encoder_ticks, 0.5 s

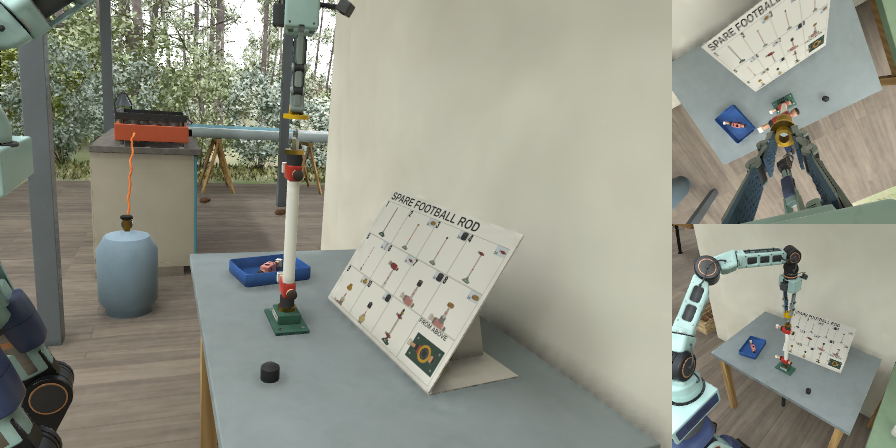R joints -18 48 -65 67 42 89 -24, 591 -141 452, 0 0 -100, -25 -97 0, 26. Torso joints 408. Base. Camera 312 -1081 453, 36 90 -23, 93 -35 7
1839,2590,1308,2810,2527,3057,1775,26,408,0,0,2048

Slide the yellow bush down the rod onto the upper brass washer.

1830,2601,1322,2854,2533,3009,1763,16,408,0,0,2048
